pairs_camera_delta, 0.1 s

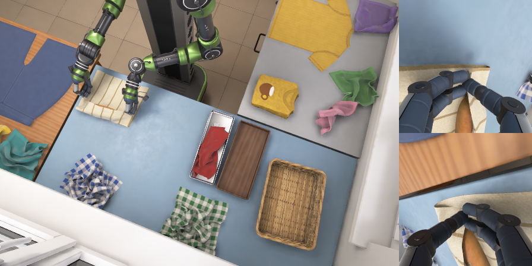R -589 -198 1308, -19 68 71, 53 -54 66, 0, tips 0 -5 144, 12 5 146, -12 4 146. L -344 -105 1288, -19 68 71, -25 67 -70, 0, tips 0 6 143, 12 -6 145, -12 -6 145. Base. Camera 1268, 1 -23 -97

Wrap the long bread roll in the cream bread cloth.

R: position x=+0 y=+0 z=+0 thumb thumb_x=+0 thumb_y=+1 thumb_z=+0 index index_x=+0 index_y=-1 index_z=+0 middle middle_x=+0 middle_y=-1 middle_z=+0 | L: position x=+1 y=-1 z=+3 grip=+1 thumb thumb_x=+0 thumb_y=-12 thumb_z=-6 index index_x=+0 index_y=+7 index_z=-3 middle middle_x=+0 middle_y=+9 middle_z=-3 | base forward=+0 left=+0 turn_left=+0.0
